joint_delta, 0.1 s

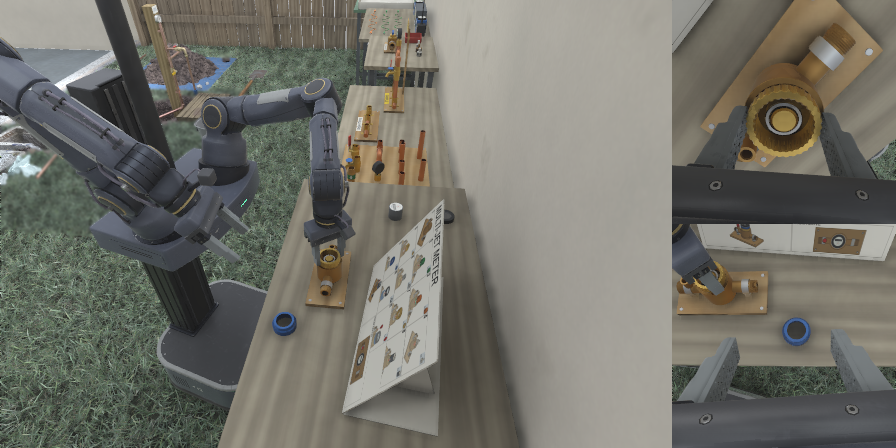R joints 4 -11 -6 130 1 25 142, 395 -256 1116, 58 21 -79, 33 -94 0, 74. L joints -4 74 50 72 -68 78 -156, 517 -65 940, 0 0 -100, -65 -76 0, 58. Torso joints 584. Base. Camera 811 -722 1673, -29 70 -66, 93 37 -1

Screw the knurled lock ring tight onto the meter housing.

L498504503497494506411510 B500500500
